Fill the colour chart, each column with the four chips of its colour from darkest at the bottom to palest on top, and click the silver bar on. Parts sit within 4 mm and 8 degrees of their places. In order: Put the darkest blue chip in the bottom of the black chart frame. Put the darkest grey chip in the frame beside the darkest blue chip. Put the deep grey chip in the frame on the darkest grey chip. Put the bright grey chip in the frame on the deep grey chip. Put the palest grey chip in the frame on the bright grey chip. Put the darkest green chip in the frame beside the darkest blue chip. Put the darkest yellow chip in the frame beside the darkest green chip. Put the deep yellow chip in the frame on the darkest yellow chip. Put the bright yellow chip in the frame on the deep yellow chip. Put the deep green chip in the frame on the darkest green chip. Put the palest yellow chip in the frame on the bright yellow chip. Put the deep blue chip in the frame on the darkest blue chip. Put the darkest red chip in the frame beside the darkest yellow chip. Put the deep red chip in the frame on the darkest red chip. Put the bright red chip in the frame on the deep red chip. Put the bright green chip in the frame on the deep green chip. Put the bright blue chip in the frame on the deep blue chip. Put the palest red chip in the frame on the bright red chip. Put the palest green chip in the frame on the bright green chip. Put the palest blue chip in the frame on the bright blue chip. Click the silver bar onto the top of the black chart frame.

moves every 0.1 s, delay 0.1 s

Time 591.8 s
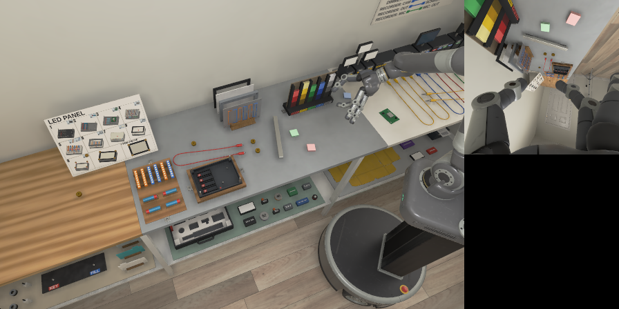C557 R617759493424565495520517403056t500459676i530625657m500539679r470625657e690655419

R474529474504497482500
R476534477504500482500
R480538482503504482500
R483540486503507483500
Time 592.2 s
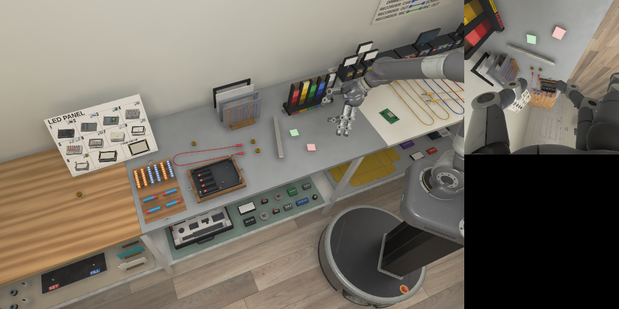C557 R606771481444583496531516406056t500459676i530625657m500539679r470625657e685655415

R486539490502509484500
R489538492500510484500
R492537494499512485500
R493537495499513485500
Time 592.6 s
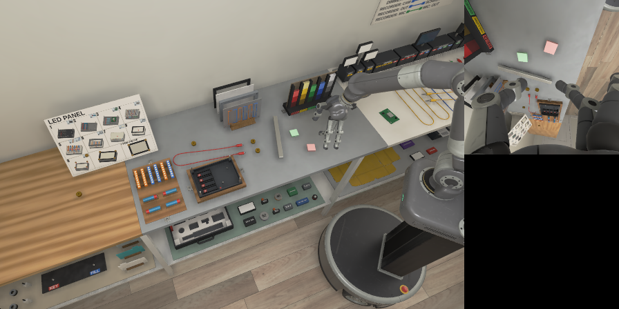C557 R601789476466594503523512403056t500459676i530625657m500539679r470625657e672659417

R494535497498513486500
R495533498497513487500
R497530499496512489500
R498527499496511491500
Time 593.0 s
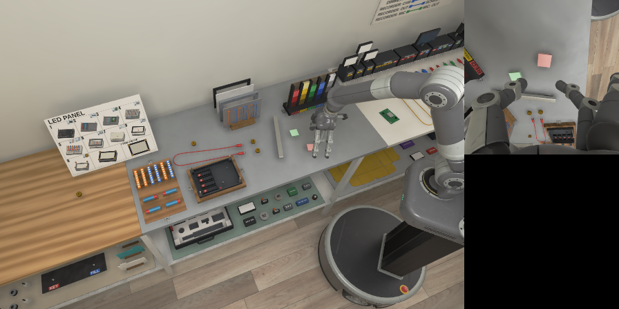C557 R598805475487599504505505400056t500459676i530625657m500539679r470625657e653668416

R499522500497509494500
R500517500497506496500
R500511500498503497500
R500507500499502498500
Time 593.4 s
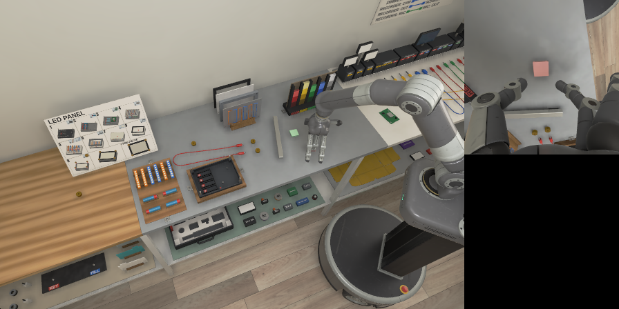C557 R598815474498600500492500400056t500459676i530625657m500539679r470625657e642677418

hold
hold
R501500500e503499503
hold
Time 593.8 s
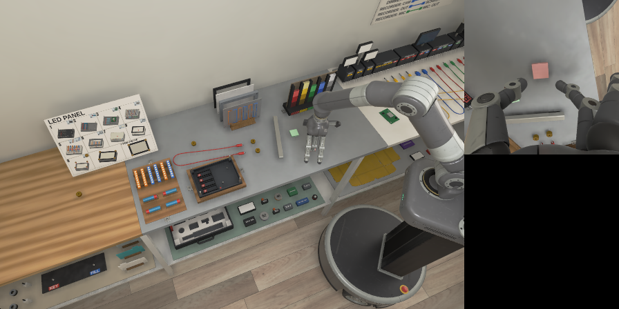C557 R598817475500600499490499401056t500459676i530625657m500539679r470625657e640678418

hold
hold
R500506500
R501513501500501500500
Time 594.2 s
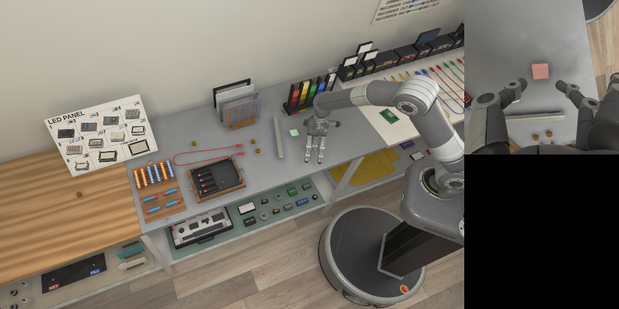C557 R598817475500600499490499401056t500459676i530625657m500539679r470625657e641678419

R501519501500502500500
R500520500t500504500m500495500
R500517500t500505500m500494500
R500513500t500505500
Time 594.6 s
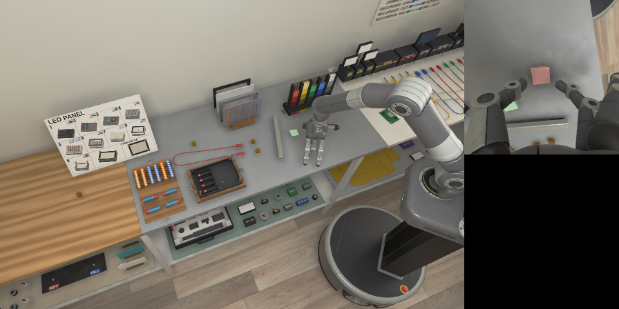C557 R598824475500600499488499401055t500460676i530625657m500538679r470625657e637682421

R500509500t500505500m500494500
R500505500t500505500m500494500
R500503500t500505500m500494500
Rt500505500m500494500
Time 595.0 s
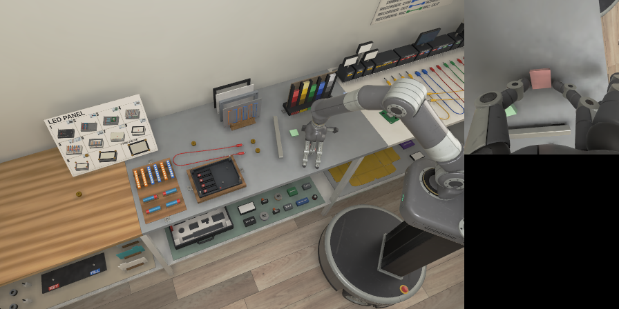C557 R598828475500600499488499401044t500465676i530625657m500532678r470625657e636684422

Rt500505500m500494500
Rt500505500m500494500
Rt500501500m500497499
Rt500504499i500497503m500493498r500497503
Rt500505498i500493506m500491497r500493506
